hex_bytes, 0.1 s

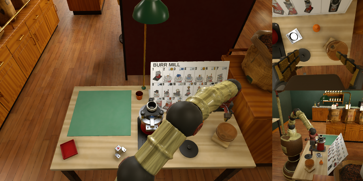R 429 898 566, -1 100 -1, 100 1 1, 131. Base. Camera 1084, -1 75 67, 100 1 0

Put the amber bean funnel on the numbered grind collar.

7C990386B800800800014800800800
